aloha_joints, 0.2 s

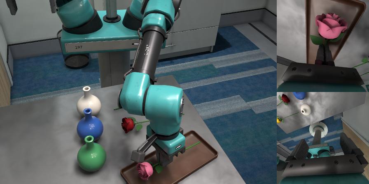R joints -17 16 102 -20 69 26, 543 -230 355, 0 0 -100, 0 -100 0, 94. L joints -13 75 40 -25 67 142, 855 89 48, 8 4 -100, -88 -47 -9, 3. Camera 1333 -50 700, -76 10 -65, 13 99 1
[-0.234, 1.316, 0.706, -0.441, 1.165, 2.471, 0.03, -0.305, 0.283, 1.779, -0.357, 1.211, 0.454, 1.00]

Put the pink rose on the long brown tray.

[-0.233, 1.316, 0.712, -0.441, 1.161, 2.472, 0.00, -0.305, 0.283, 1.779, -0.357, 1.211, 0.454, 1.00]
